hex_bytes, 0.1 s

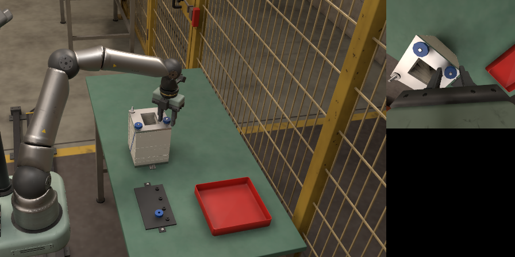R 4 1082 1441, 0 100 0, 90 0 -43, 42. Base. Camera 1281, 6 61 79, 100 -10 0

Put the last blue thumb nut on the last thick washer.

8008007B28008008009D2800800800
